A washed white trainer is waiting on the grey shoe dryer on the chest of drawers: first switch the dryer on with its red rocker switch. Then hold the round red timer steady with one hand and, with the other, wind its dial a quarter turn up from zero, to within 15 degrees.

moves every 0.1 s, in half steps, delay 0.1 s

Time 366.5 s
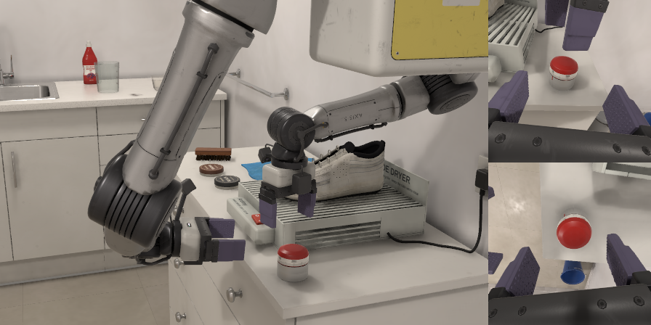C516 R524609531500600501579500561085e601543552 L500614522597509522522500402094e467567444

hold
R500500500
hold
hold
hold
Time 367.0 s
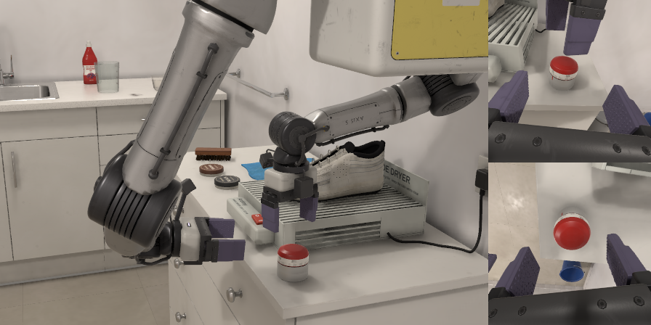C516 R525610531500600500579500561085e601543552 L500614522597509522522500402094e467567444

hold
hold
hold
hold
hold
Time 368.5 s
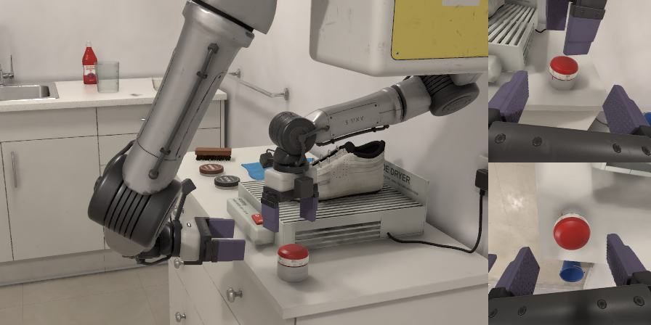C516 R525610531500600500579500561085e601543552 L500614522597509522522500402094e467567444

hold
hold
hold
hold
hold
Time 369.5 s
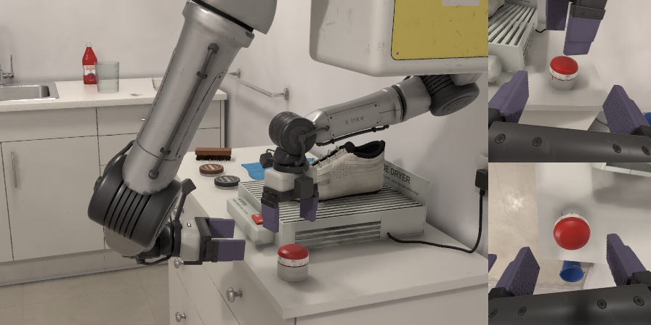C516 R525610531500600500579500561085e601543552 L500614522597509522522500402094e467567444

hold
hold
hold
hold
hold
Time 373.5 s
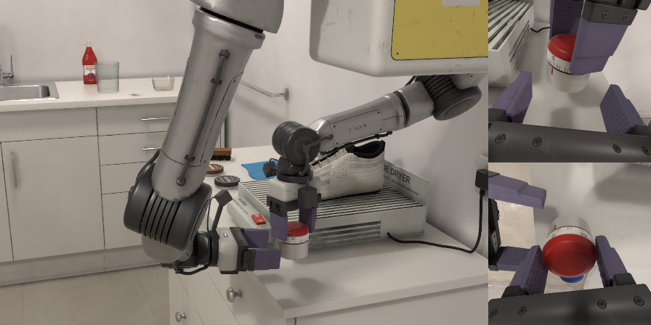C516 R526614529500600500579500561061e602545551 L519621527597509522522500402083e477571449

R500500500 L548510511500500500497
L537506510
L523504506
L510500502
hold
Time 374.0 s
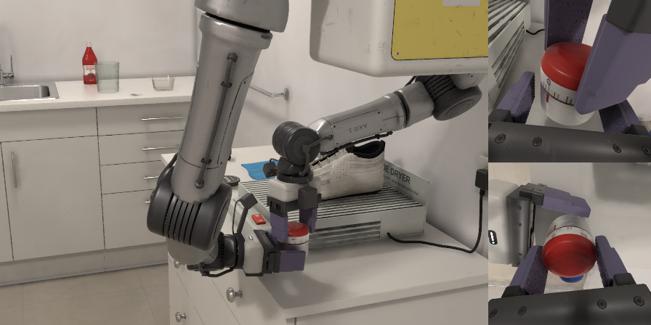C516 R527614529500600500579500561061e602545551 L529624530597508522522500402080e484573453

hold
hold
hold
hold
hold
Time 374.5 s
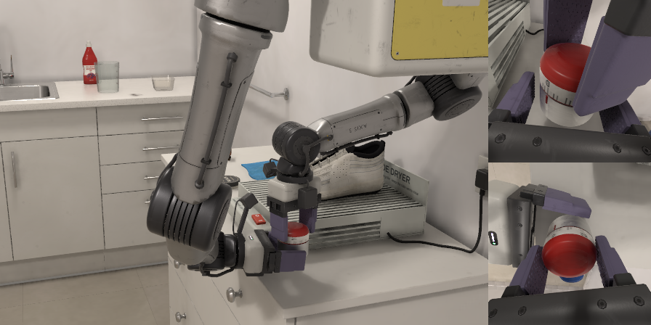C516 R526614529500600500579500561061e602545551 L529623530597508522522500402080e484573453

hold
hold
hold
hold
hold
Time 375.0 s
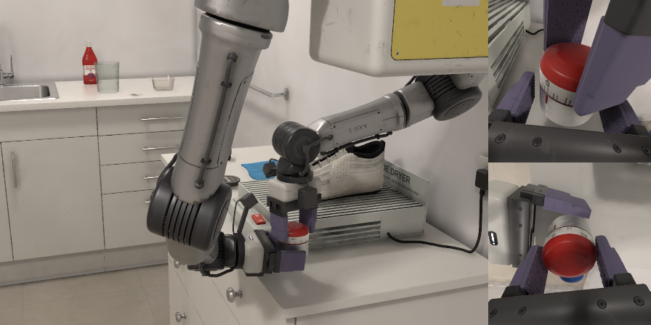C516 R526614529500600500579500561061e602545551 L529623530597508522522500402080e484573452

L500500500500500500473
hold
hold
hold
hold
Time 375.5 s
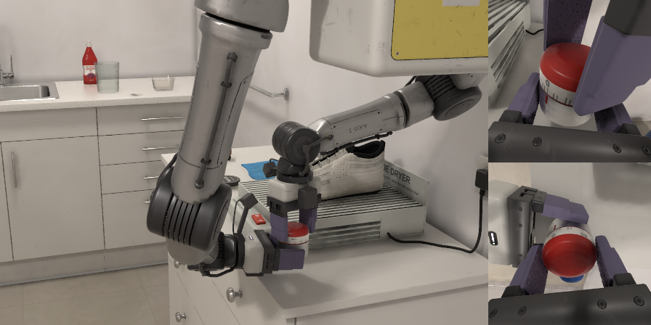C516 R526614529500600500579500561061e602545551 L529623530597509522522500402062e484573452

hold
hold
R499500502502512501500
R499498502502534501500 L500500500500500500490
R499498502500554500500
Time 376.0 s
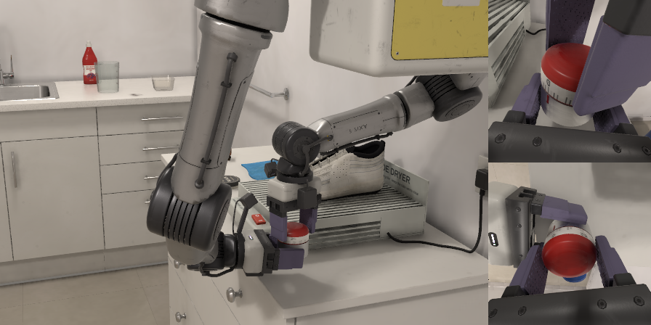C516 R526614529500600500583500556061e602545550 L529623530597509522522500402061e484573453

R499500502500566500500
R500500500502576501500
R500500500502586501500
R500500500500590500500
R499498502500590500500
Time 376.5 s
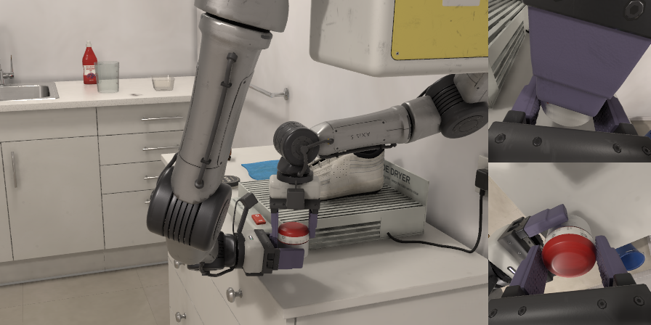C516 R526614529500600500600500491061e605552544 L529623530597509522522500402061e484573453

R499498502500586500500 L500500500
R499500502502580501500
R500500500502570501500e505518474
R500498500500558500500
R501498503500540500500
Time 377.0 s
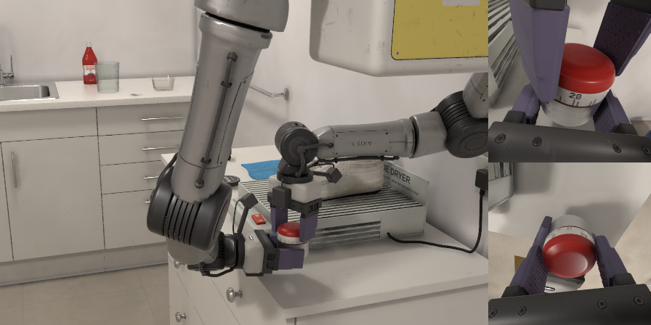C516 R526614529500600500568500427061e607559535 L529623530597509522522500402061e484573453

hold
R499498502502504501500
R499498502
hold
hold
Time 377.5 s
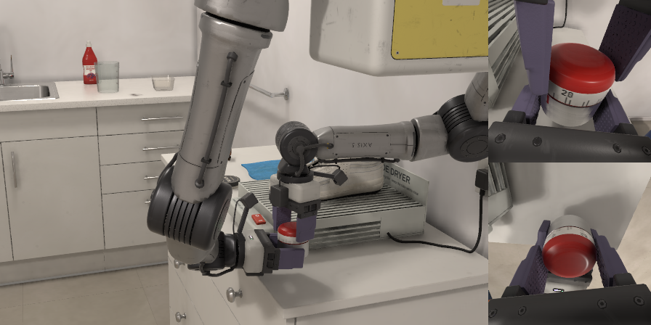C516 R527614529500600500558500419061e608561533 L529623530597509522522500402061e484572453

hold
hold
L501500498500500500500
hold
hold
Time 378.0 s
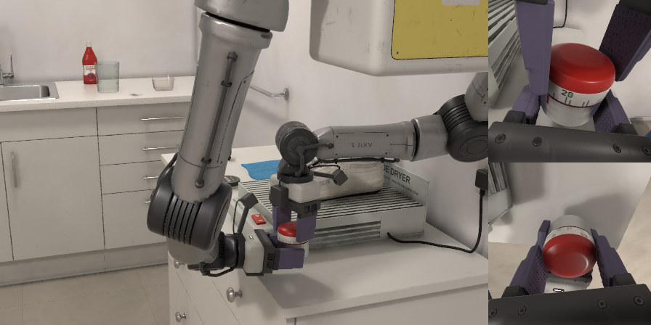C516 R527614529500600500558500419061e608561533 L529623530597509522522500402061e484572453

hold
hold
L500500500500500500519
hold
hold
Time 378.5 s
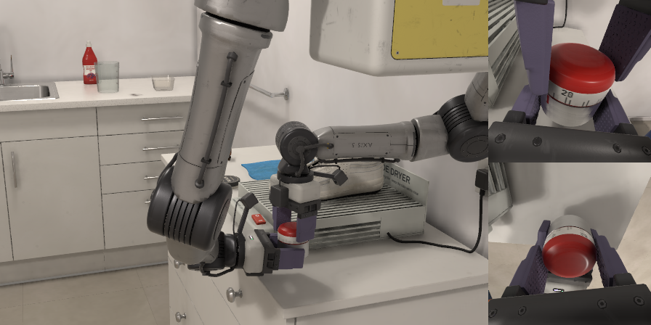C516 R527614529500600500558500419061e608561533 L529623530597509522522500402061e484573453

hold
hold
hold
L498500499500500500514
L486498498
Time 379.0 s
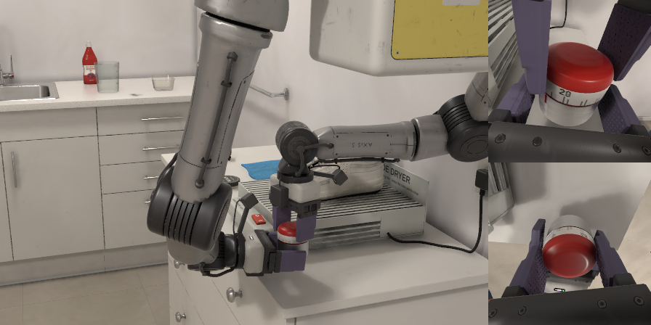C516 R526614529500600500558500419061e608561533 L529623530597509522522500402084e484573453

L466494493
L448490489
R498500499 L438488487
R500514500 L440488486
R502532501 L444490487
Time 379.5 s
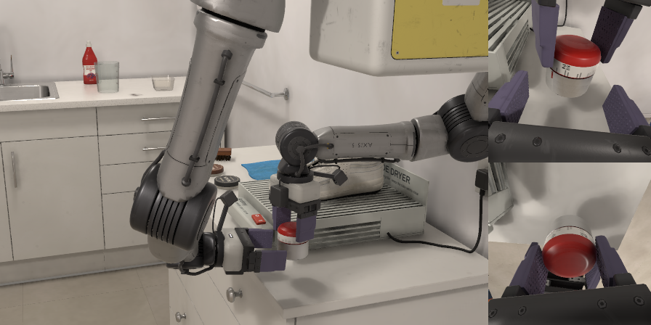C516 R526615529500600500558500419061e608561533 L516621527597509522522500402094e477571449

R504542500 L452492489
R503544499 L458492492
R503536499 L474494495
R502526501500500500518
R502514501
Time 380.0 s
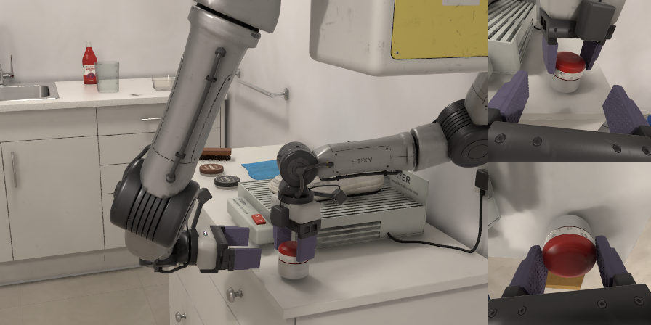C516 R527625529500600500558500419061e607563530 L507619525597509522522500402094e473569448

R502506501
R500502500
hold
L500500500
hold
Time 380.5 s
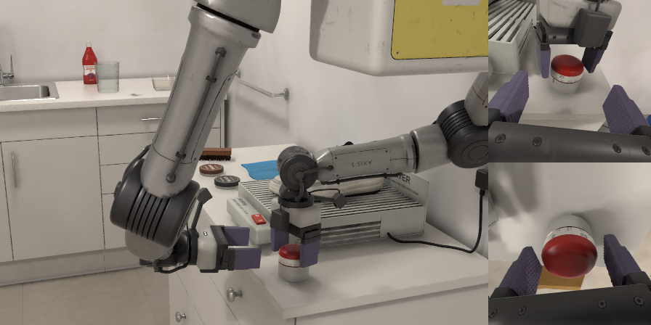C516 R527627529500600500558500419079e607563530 L507619525597509522522500402094e473569448

hold
hold
hold
hold
hold
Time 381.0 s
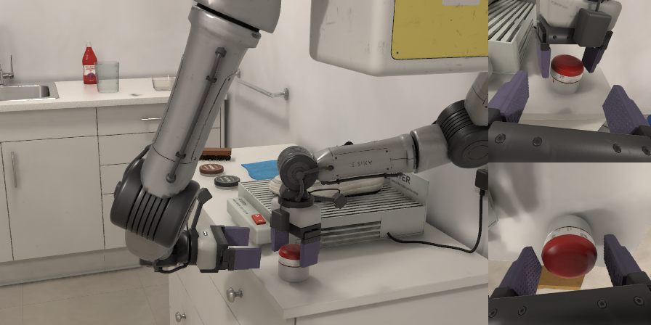C516 R527627529500600500558500419079e607563530 L507619525597509522522500402094e473569448

hold
R501480498 L492490498
R500460496 L482480496
R496444489506500501500 L472472494
R496438480512500499500 L470468493
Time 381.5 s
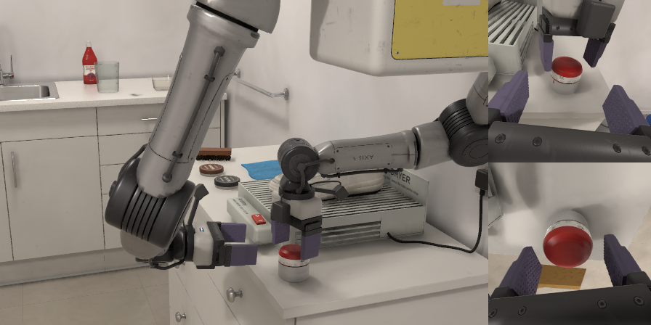C516 R527621529500600501558501419079e608562531 L505617524597509522522500402094e471569447

R498440471521500498500 L473470492
R500444467528500497515 L477474494e474488486
R499450464528500497500 L480478495
R496458465523500497500 L484482497
R496468470519500498500e478498496 L492490498
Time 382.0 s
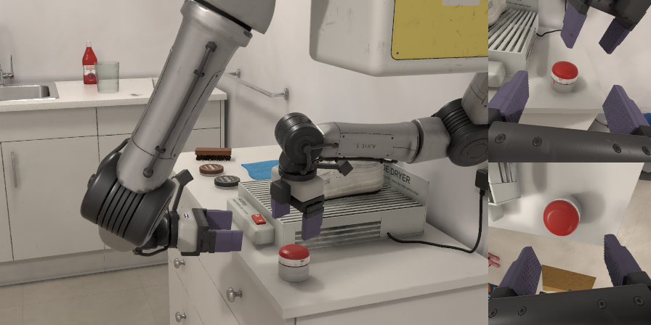C516 R527605520501597524558518421089e605562530 L498609523597509522522500402094e464565442

R498476475516500499500e479496503
R500486487e488496503
Re497498501
R501500498500500500500
hold
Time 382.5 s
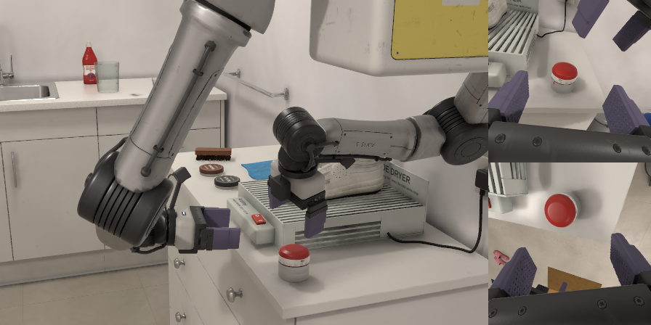C516 R526601516502595531558524422094e602562530 L498609523597509522522500402094e464565442

hold
hold
hold
hold
hold
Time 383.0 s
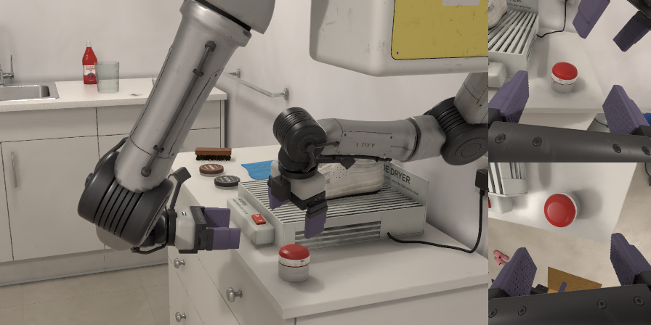C516 R526601516502595531558524422094e602562530 L498609523597509522522500402094e464565442

hold
hold
hold
hold
hold
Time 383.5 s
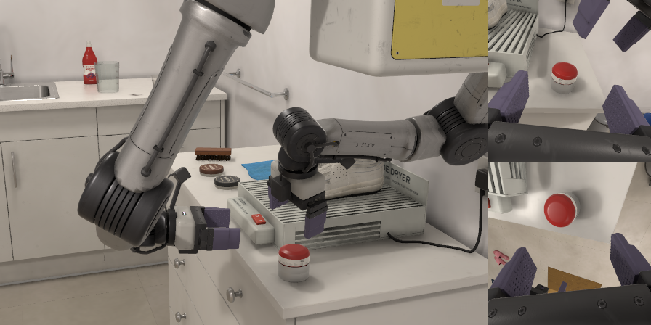C516 R526601516502595531558524422094e602562530 L498609523597509522522500402094e464565442

hold
hold
hold
hold
hold
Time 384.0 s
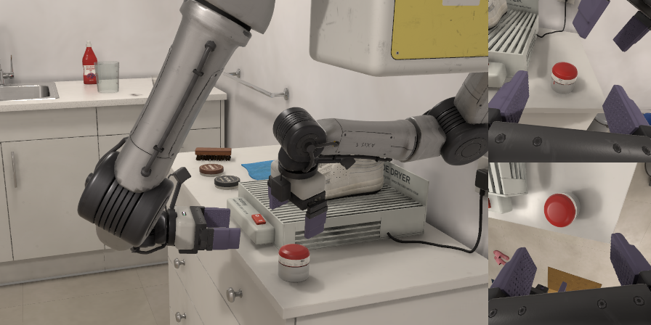C516 R526601516502595531558524422094e602562530 L498609523597509522522500402094e464565442

hold
hold
hold
hold
hold
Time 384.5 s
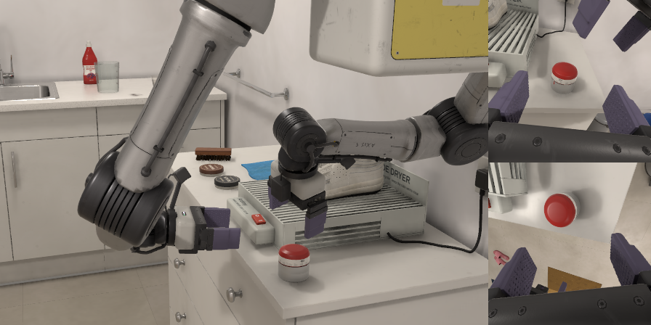C516 R526601516502595531558524422094e602562530 L498609523597509522522500402094e464565442

hold
hold
hold
hold
hold
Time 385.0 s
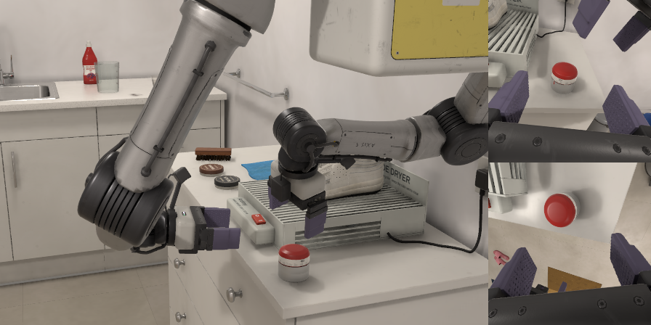C516 R526601516502595531558524422094e602562530 L498609523597509522522500402094e464565442

hold
hold
hold
hold
hold
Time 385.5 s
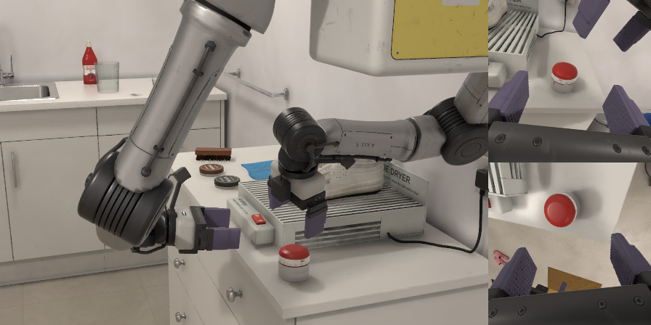C516 R526601516502595531558524422094e602562530 L498609523597509522522500402094e464565442

hold
hold
hold
hold
hold
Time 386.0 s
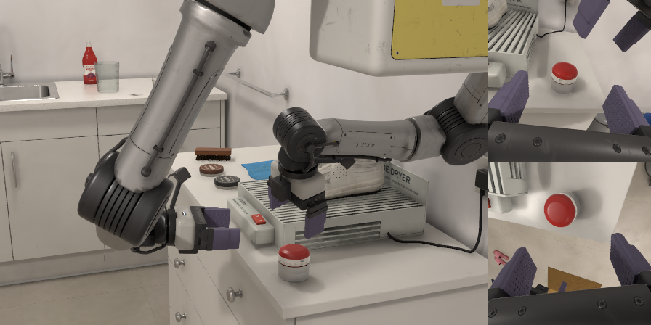C516 R526601516502595531558524422094e602562530 L498609523597509522522500402094e464565442

hold
hold
hold
hold
hold
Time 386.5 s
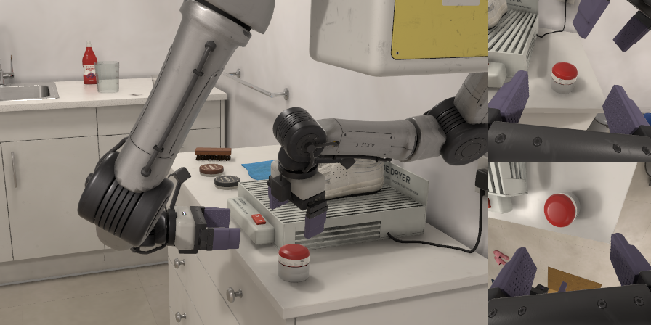C516 R526601516502595531558524422094e602562530 L498609523597509522522500402094e464565442

hold
hold
hold
hold
hold
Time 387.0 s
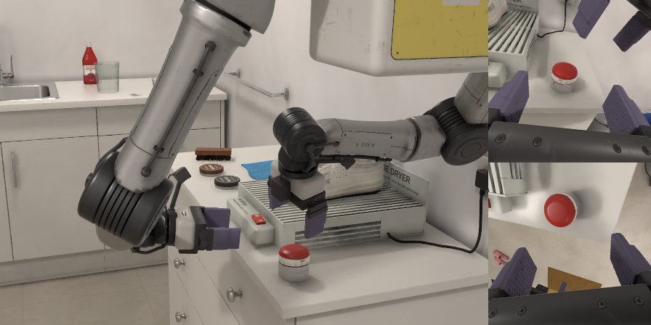C516 R526601516502595531558524422094e602562530 L498609523597509522522500402094e464565442

hold
hold
hold
hold
hold
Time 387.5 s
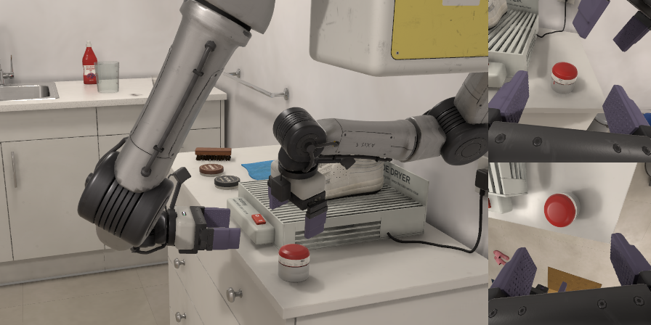C516 R526601516502595531558524422094e602562530 L498609523597509522522500402094e464565442

done
